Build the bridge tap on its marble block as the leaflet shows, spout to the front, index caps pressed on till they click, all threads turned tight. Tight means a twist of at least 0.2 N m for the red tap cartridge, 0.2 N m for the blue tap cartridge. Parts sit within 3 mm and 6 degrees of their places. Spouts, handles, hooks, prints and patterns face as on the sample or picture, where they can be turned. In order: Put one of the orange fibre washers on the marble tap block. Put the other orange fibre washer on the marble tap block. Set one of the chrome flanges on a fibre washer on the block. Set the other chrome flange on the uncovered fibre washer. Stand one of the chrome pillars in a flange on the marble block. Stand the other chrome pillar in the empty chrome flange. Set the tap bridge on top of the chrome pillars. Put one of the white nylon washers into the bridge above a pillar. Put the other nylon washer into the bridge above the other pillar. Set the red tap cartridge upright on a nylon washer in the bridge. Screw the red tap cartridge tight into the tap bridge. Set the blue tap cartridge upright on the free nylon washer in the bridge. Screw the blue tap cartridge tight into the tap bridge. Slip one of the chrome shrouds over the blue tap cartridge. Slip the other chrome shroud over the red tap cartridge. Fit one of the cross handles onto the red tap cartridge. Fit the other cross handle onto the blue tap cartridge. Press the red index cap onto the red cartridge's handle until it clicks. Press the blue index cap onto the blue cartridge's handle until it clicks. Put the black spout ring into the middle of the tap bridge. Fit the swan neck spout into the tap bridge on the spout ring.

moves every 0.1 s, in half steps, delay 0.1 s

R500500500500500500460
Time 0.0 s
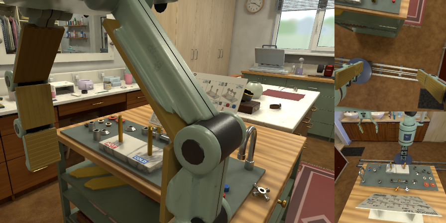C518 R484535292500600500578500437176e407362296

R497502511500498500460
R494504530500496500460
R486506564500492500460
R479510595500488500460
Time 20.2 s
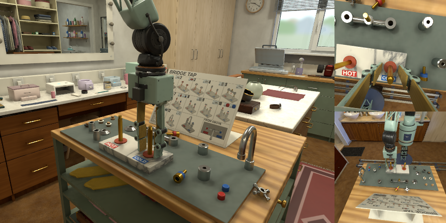C518 R488582415500600500577500437060e429404375

R497392506500500500508
R491382524
R480390550
R468426583
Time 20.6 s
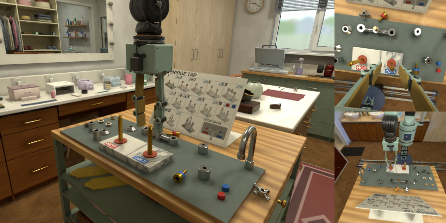C518 R487559418501600501577500436068e420391370

R458460609
R453486623
R453500626
R453512623
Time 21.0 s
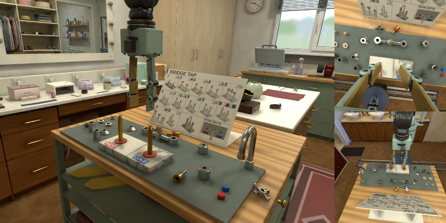C518 R478551441501600500577499436068e411389379

R453526623
R457550613
R460570603
R466594592
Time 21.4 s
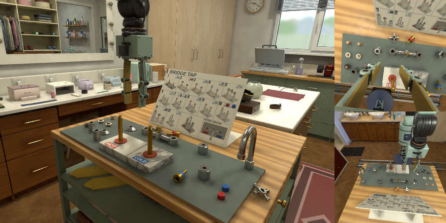C518 R468558465501600499577499436068e406398395

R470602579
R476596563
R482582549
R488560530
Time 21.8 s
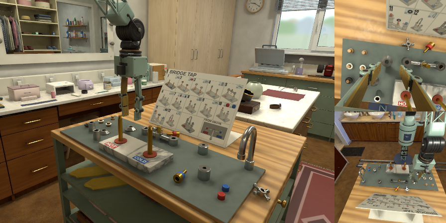C518 R462577480500600498577499436068e407414410

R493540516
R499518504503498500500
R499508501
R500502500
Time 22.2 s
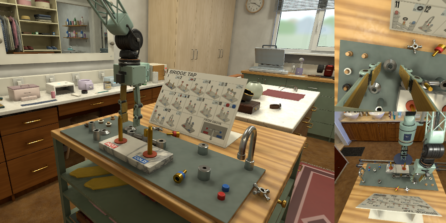C518 R461584483500600499578499437068e407421414

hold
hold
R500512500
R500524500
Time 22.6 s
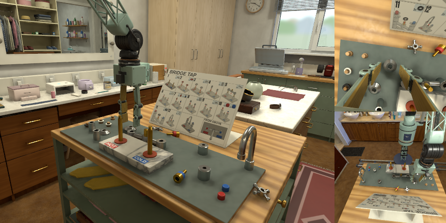C518 R461584483500600500578500437068e407421414

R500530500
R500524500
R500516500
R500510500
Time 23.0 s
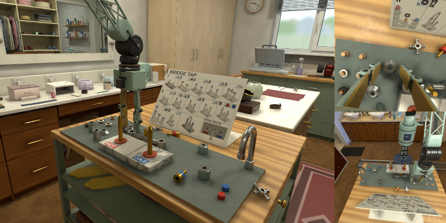C518 R461590483500600500578500437068e408424415

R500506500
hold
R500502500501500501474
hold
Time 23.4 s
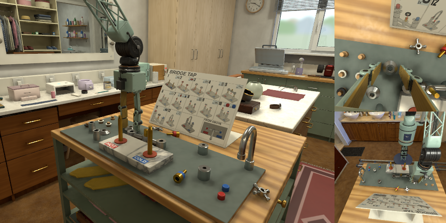C518 R461591483500600500578500437068e409425415

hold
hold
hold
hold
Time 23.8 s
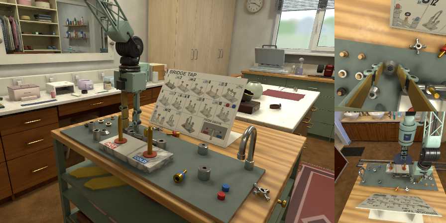C518 R461591483500600500578500437052e409425415

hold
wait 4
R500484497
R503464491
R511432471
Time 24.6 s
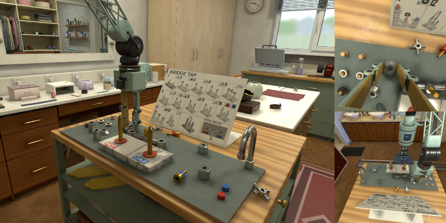C518 R461589483500600500578500437052e409424415

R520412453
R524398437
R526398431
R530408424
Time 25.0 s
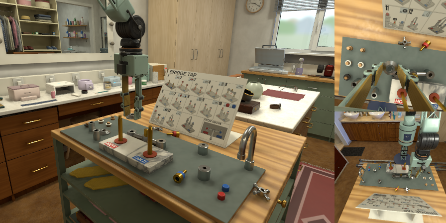C518 R465570473500600502578501437052e408410405

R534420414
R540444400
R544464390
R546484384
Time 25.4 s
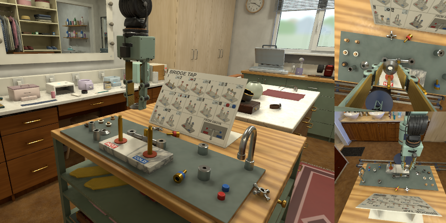C518 R473556454500600502578501437052e408396390

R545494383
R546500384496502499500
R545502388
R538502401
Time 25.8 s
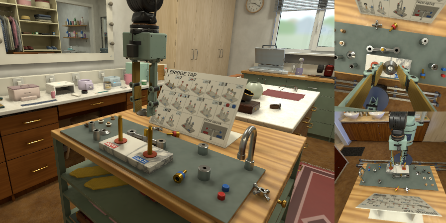C518 R483554429500600502577501437052e414390376

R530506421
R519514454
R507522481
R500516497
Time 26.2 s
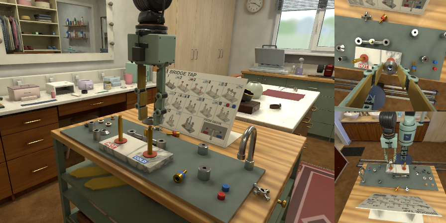C518 R488556415500600501577501437052e419388367

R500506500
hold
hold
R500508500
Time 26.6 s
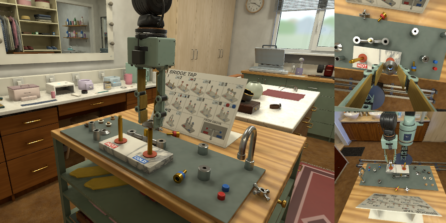C518 R488558415500600500577500437052e419389368

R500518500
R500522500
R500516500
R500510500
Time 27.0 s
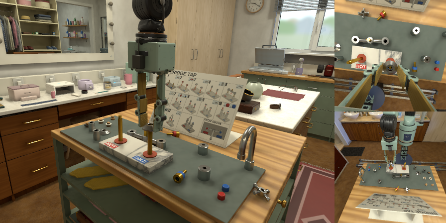C518 R488561415500600500577500437052e421391369

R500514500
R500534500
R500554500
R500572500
